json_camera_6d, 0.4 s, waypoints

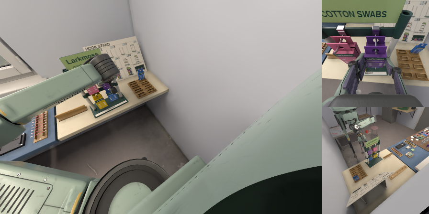R -299 -145 577, -46 -6 88, 79 -47 38, 51. Base. Camera 592, 0 -63 -77
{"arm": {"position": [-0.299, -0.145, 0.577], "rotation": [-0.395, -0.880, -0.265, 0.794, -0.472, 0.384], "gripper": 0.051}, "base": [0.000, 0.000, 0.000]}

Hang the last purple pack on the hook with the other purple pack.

{"arm": {"position": [-0.305, -0.149, 0.586], "rotation": [-0.399, -0.875, -0.273, 0.789, -0.479, 0.385], "gripper": 0.049}, "base": [0.000, 0.000, 0.000]}
